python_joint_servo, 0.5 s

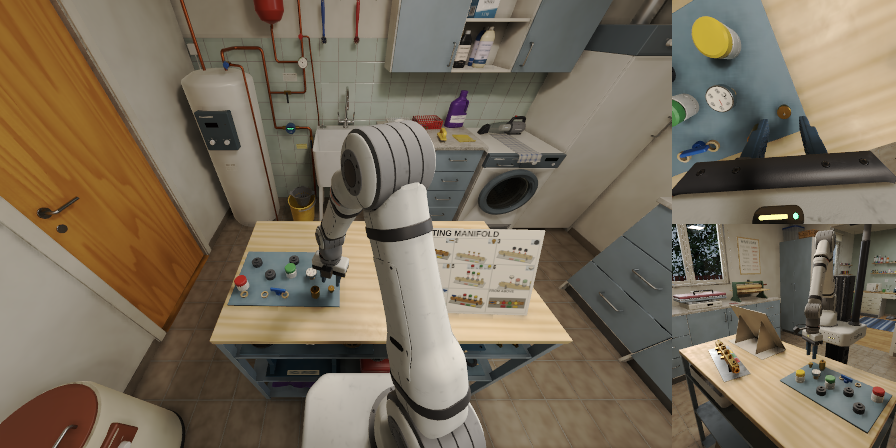R joints -23 29 124 0 27 42, 457 168 81, 0 0 -100, -32 -95 0, 40. Torso joints 575. Base. Head 0 42. Camera 7 150 753, 74 0 -67, 0 -100 0
arm.servo_j([-0.400, 0.507, 2.162, 0.002, 0.467, 0.726])
arm.gripper.move(0.040)
torso.move(0.575)
base.move(0.000, 0.000, 0.000)
head.move(0.001, 0.734)

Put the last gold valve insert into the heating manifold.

arm.servo_j([-0.401, 0.598, 2.160, 0.003, 0.377, 0.725])
